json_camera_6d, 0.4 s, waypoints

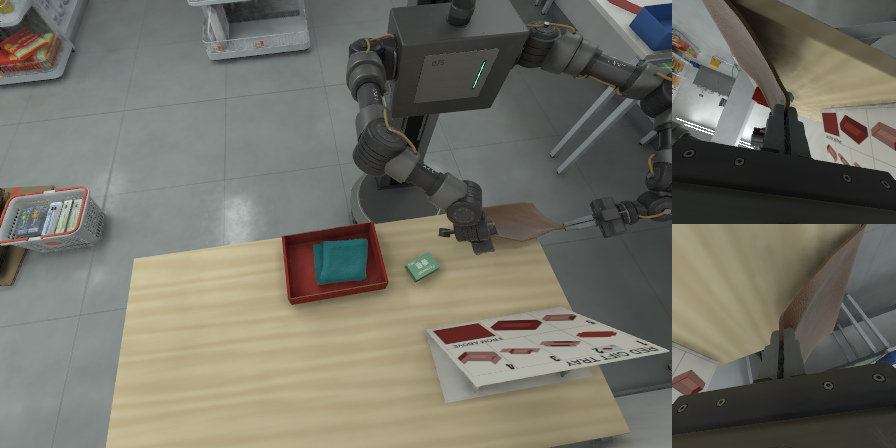R 442 42 949, 54 17 83, -15 -94 30, 3. L 709 7 969, -86 28 44, 15 94 -29, 3. Base. Camera 995, -2 -45 -89
{"right": {"position": [0.442, 0.042, 0.949], "rotation": [-0.831, 0.285, 0.479, -0.153, -0.943, 0.296], "gripper": 0.003}, "left": {"position": [0.709, 0.007, 0.969], "rotation": [0.492, 0.185, 0.851, 0.154, 0.943, -0.294], "gripper": 0.003}, "base": [0.000, 0.000, 0.000]}

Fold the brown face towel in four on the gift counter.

{"right": {"position": [0.447, 0.076, 0.955], "rotation": [-0.825, 0.296, 0.481, -0.150, -0.936, 0.319], "gripper": 0.003}, "left": {"position": [0.714, 0.041, 0.975], "rotation": [0.495, 0.202, 0.845, 0.153, 0.937, -0.313], "gripper": 0.004}, "base": [0.000, 0.000, 0.000]}
